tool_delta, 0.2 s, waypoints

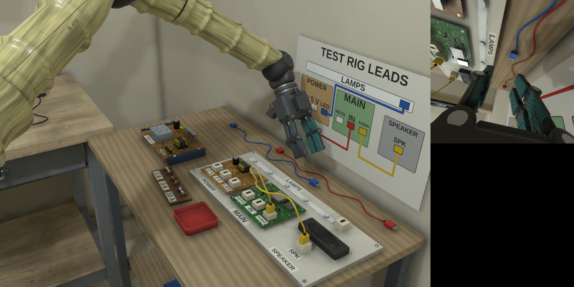R 236 537 972, 32 77 -55, 87 -1 49, 42. Base. Camera 645, 0 47 88, 100 1 0

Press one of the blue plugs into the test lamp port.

R514508523500500500500 B500500500
